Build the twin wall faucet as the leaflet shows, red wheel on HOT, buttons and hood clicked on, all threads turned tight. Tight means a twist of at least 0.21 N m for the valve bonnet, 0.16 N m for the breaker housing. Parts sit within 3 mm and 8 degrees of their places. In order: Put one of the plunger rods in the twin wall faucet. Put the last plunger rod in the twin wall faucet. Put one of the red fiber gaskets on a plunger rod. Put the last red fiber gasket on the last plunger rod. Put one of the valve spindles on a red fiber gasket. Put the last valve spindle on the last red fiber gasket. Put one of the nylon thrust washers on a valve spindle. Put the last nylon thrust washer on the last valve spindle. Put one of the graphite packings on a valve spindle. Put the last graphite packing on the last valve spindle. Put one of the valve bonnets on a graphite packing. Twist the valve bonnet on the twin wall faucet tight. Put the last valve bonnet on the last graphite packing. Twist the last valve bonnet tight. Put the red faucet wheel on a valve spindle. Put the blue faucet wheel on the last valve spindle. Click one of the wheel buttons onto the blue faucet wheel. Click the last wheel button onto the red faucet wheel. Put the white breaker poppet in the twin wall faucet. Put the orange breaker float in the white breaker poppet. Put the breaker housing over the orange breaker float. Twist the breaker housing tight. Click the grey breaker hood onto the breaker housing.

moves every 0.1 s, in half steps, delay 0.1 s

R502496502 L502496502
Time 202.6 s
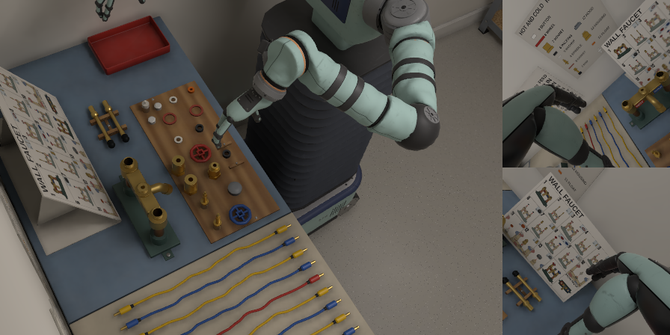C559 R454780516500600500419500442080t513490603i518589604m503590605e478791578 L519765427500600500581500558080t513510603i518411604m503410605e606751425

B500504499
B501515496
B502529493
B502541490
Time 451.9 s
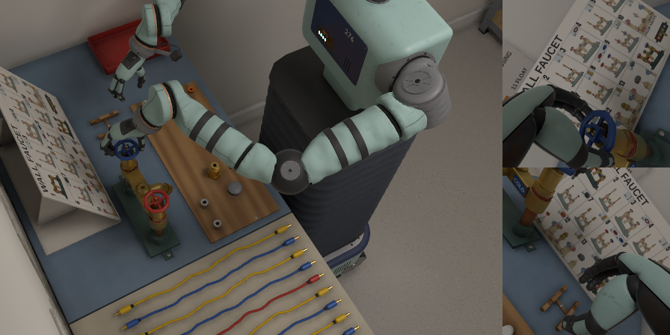C559 R457828494500600499424500435045t512510604i521568605m505568605e498793580 L460814443500600497599501517051t513494605i520432605m505430605e548777411

R507496505500496500500t501506500i499495500m500495500 Lt501493500i500505500m500502500
R513496508500492500500 Lt500501500i500499500m500499500
R520498515500484500500i500495500m500495500
R527504522500474500500t500504500i500498500m500499500 Lt500501500i500498500m500498500
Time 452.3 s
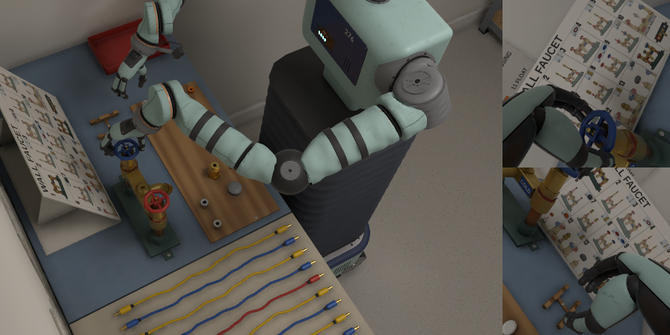C559 R458828496500600499427500431036t513515604i520563605m505564605e498792581 L460814443500600497599501517053t513496605i520430605m505430605e548777411

R528514525502468500500t501517497i499492499m500493498 Lt500502500i500498500m500498500
R527522522502464500500t500501500i500499500m500499500 Lt500503500i500497500m500496500
R525530520500462500500t501511498i500493499m500493499 L502488498t500508500i500490500m500491500
R522536518500464500500t499492501i501503500m500502501e516504517 L505476497t500506500
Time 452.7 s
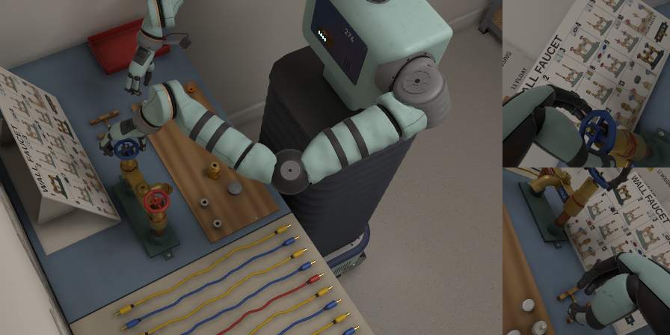C559 R464832501500600500447500415023t513523603i520559605m505560604e502789589 L460813443500600497599501517059t513499605i520427605m505426605e548777411

R520542515500464498500e513508510 L516460490t500502500m500494500
R520544515500462498500e509506506 L531452481
R520542513500462500500 L556460464
R518542513500464502500 L577476449502500498500
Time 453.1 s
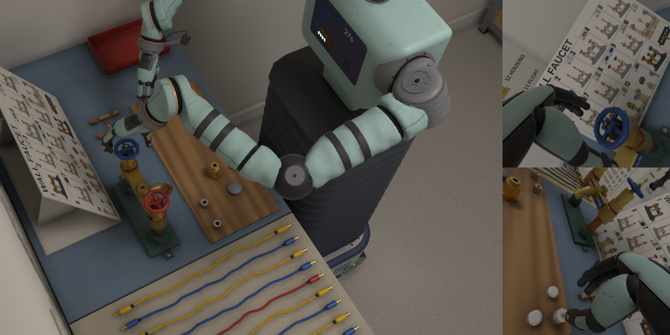C559 R468842505501600500473500404031t512518604i520561605m505561605e505790592 L464805440499600497599501517070t513502605i520419605m505419605e549775407

R518542513502466500500 L586494443
R518538513502470500500 L586506443
R513526510500480500500 L586512445500498498500
R509516506500488500500 L588514445502498498500
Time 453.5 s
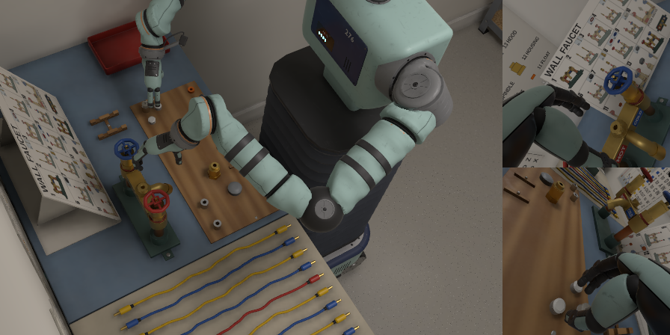C559 R471852508500600500497500400032t512517604i520561605m505561605e506792592 L482805428499600498599501517070t513502605i520419605m505419605e563779392

L588514445
L588514443
L586512443
L586514443
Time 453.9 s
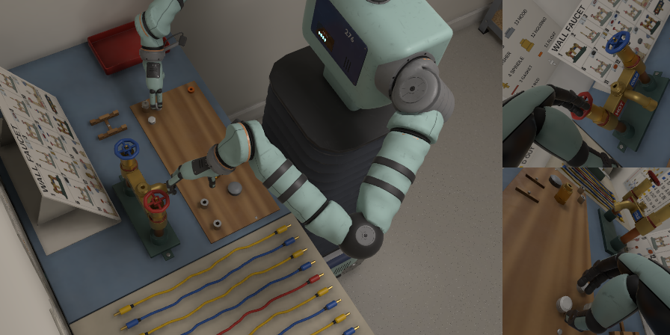C559 R471853508500600500500500400032t512517604i520561605m505561605e507793591 L501808416499600498598501518070t513502605i520419605m505419605e582782380

L588514443502500498500
L586516445
L581526448
L577538451500498498500
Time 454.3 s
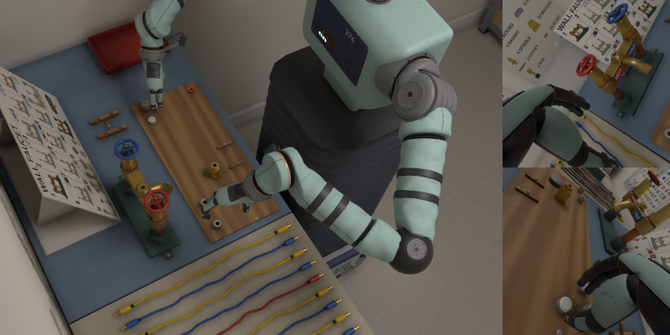C559 R472853508500600500500500400032t512517604i520561605m505561605e507793591 L520812404499600499598501518070t513502605i520419605m505419605e605780373

L559548463
L538552476502500498500
L522542487
L511526494
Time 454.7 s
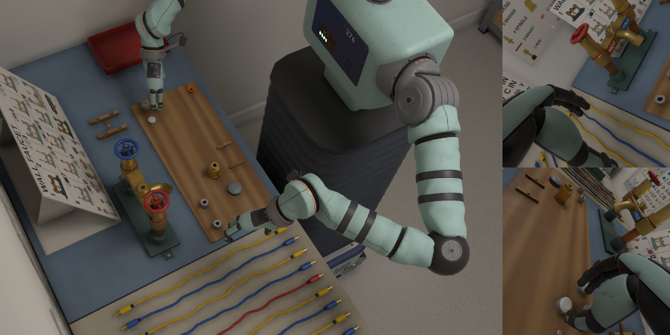C559 R472853508500600500500500400032t512517604i520561605m505561605e507793591 L531823397500600501598500518070t513502605i520419605m505419605e622780373

L504512499
hold
hold
hold
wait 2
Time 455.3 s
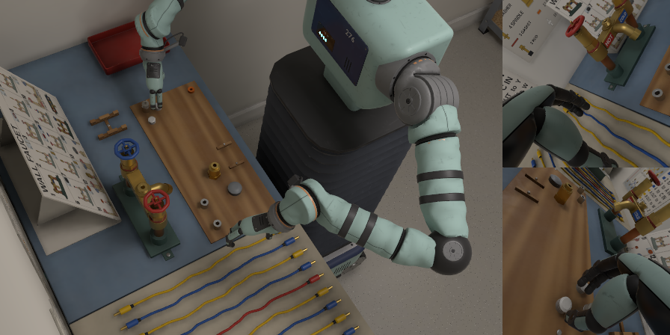C559 R472853508500600500500500400032t512517604i520561605m505561605e507793591 L532826396500600501598500518070t513502605i520419605m505419605e624781373

R502498502
hold
R500498502
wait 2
R504506501500498500500
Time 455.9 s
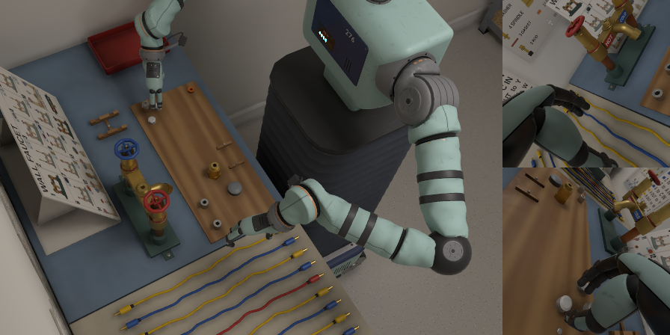C559 R471853508500600500500500400032t512517604i520561605m505561605e507793591 L532826396500600501598500518070t513502605i520419605m505419605e624781373

R504516501
R504524501
R504526501
R502522500
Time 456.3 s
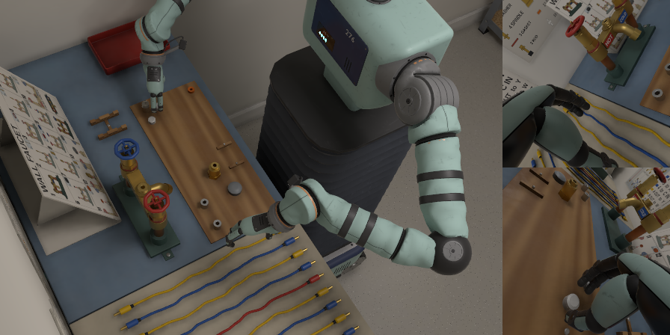C559 R472858508500600500501500400032t512517604i520561605m505561605e507795590 L532826396500600501598500518070t513502605i520419605m505419605e624781373

R502514500
R502506500
hold
hold
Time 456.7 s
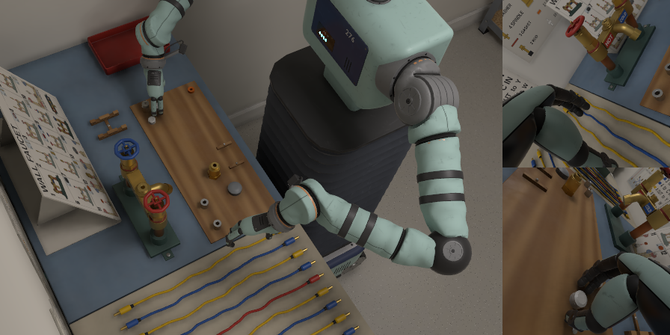C559 R472861508500600500501500400032t512517604i520561605m505561605e508797589 L532826396500600501598500518070t513502605i520419605m505419605e624781373

Rt500502500i500498500m500498500
Rt500504500i500496500m500496500
Rm500496500
Rt500504500i500496500m500496500
Rt500503500i500496500m500496500
Rt500503500m500496500
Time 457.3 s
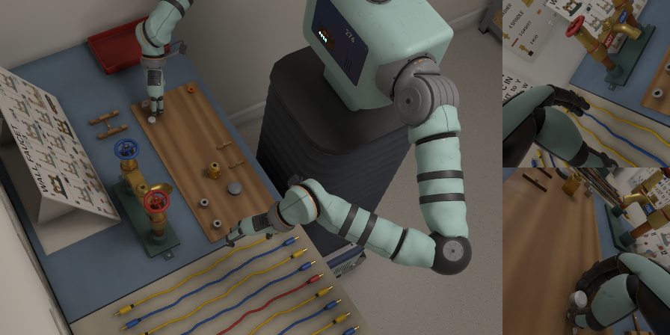C559 R472861508500600500501500400024t512521604i520557605m505557605e508797589 L532826396500600501598500518070t513502605i520419605m505419605e624781373

Rt500503500i500496500m500496500
Rt500503500i500496500m500496500
Rt500503500m500495500
Rt500499500i500496500m501500500
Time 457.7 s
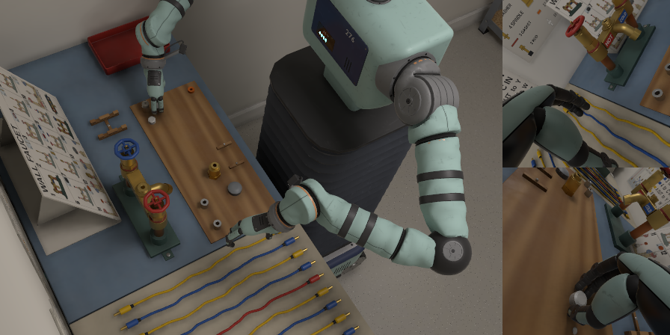C559 R472861508500600500501500400016t513524604i520553605m505553605e508797589 L532826396500600501598500518070t513502605i520419605m505419605e624781373

Ri500496500
Rt500501500i499501500m500499499
Rt501509498i499499499m500495498
Rt501513497i499497499m499493498
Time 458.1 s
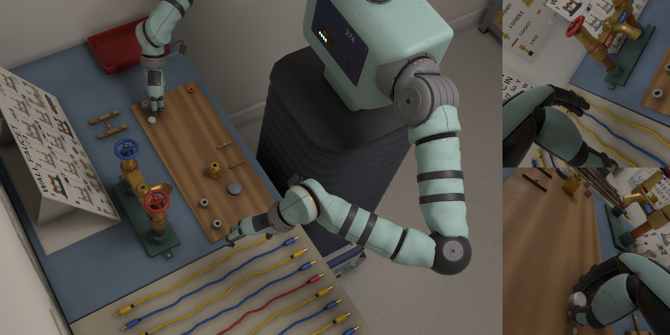C559 R472861508500600500501500400016t512522604i521550605m506552605e508797589 L532826396500600501598500518070t513502605i520419605m505419605e624781373

R502496502t501510498i499497499m500495499
R502488502t501510497i499496498m500494498
R502480498
R499466492t500510497m499494497
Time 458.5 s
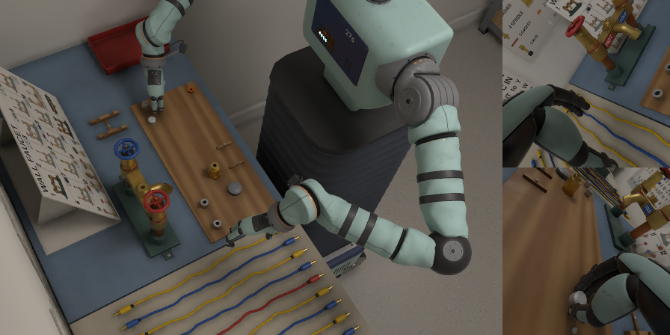C559 R472860508500600500501500400013t513525604i520551605m506551606e508797590 L532826396500600501598500518070t513502605i520419605m505419605e624781373

R501452482500502500500
R508442465500506500500
R516432448500508500500t500511497
R522428439500510500500t500512496i499495499m500493497
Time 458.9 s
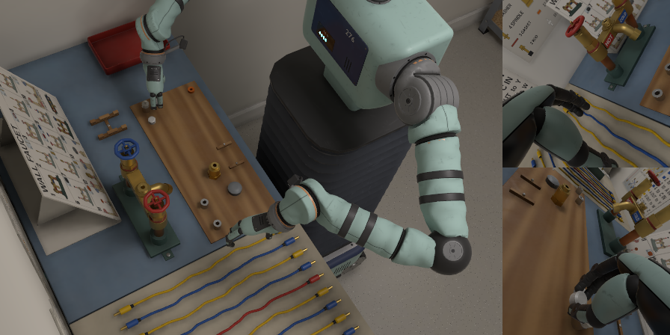C559 R472851504500600501499501400013t513525604i520551604m505551605e505793589 L532826396500600500598500518070t513502605i520419605m505419605e624781373

R524428435498510500500t500514496i499494499e473498467
R527428433498508500500e472500461
R527428433500508500500
R527428433500510500500
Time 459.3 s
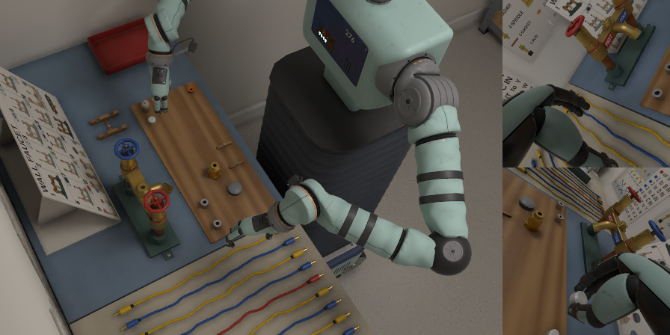C559 R477835490500600500492500400013t513525604i520550605m505551605e498792582 L532826396500600501598500518070t513502605i520419605m505419605e624782373

R526428435498510500500
R526428435498508500500
R525428433498508500500
R519430430498510500500
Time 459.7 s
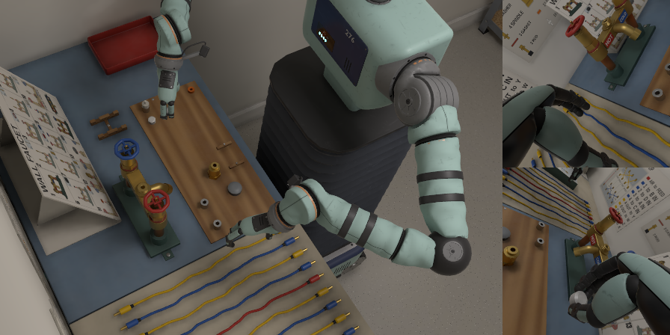C559 R483820475500600500485500401013t513525604i520550605m505551605e490788570 L532826396500600501598500518070t513502605i520419605m505419605e624781373

R509434431500510500500
R480450432500510500500
R450470433500512500500e487486427
R430486440498512500500e496496435
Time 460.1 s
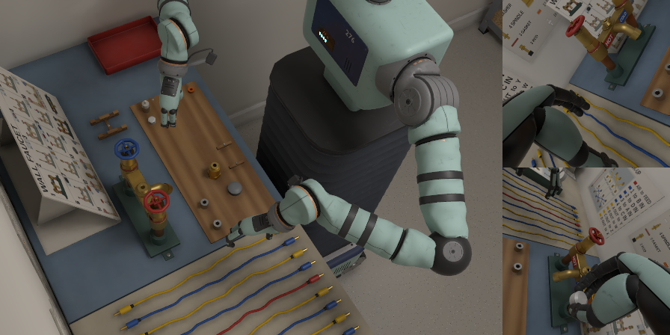C559 R483807459500600501477501403013t513525604i520550605m505551605e483782552 L532826396500600501598500518070t513502605i520419605m505419605e624781373

R421498451498510502500
R427504460498508502500
R438506468498506502500
R457504479498504502500
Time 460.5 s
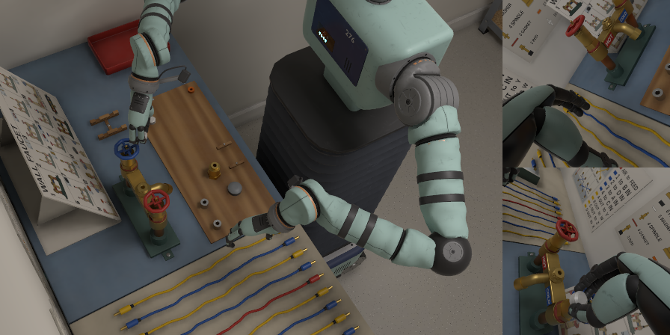C559 R468806446501600501470501405013t513525604i520550605m505551605e482780539 L532826396500600501598500518070t513502605i520419605m505419605e624781373

R475500490500504502500
R488500498
hold
hold
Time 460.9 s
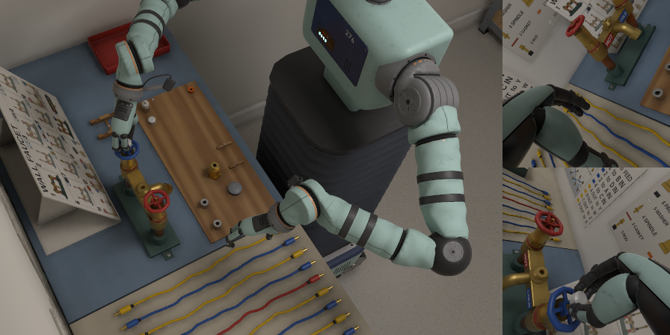C559 R461807442501600501467501405013t513525604i520550605m505551605e483779535 L532826396500600501598500518070t513502605i520419605m505419605e624781373

hold
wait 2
R499496504
Rt499513496
hold
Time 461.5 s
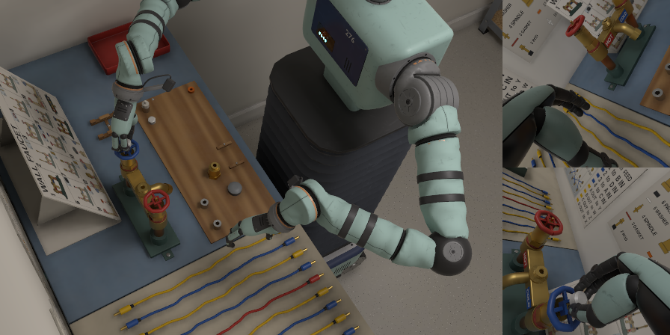C559 R461807443500600500467500406013t513525604i520550605m505551605e483779535 L532826396500600501598500518070t513502605i520419605m505419605e624781373

hold
R501500504
R503504507498500498500
R503504505
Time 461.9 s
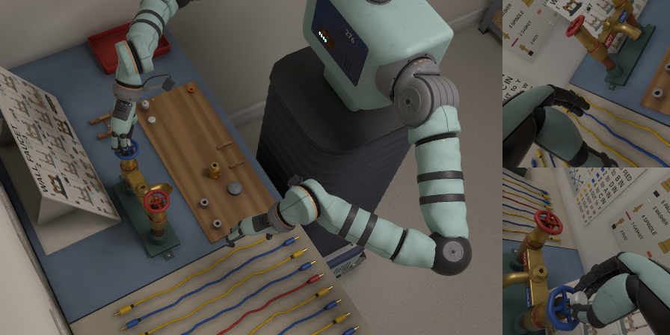C559 R461807443500600500467500406013t511525604i520550605m505551605e483779535 L532826396500600501598500518070t513502605i520419605m505419605e624781373

R501504504500500498500
R501506504
R502504502
R502502502
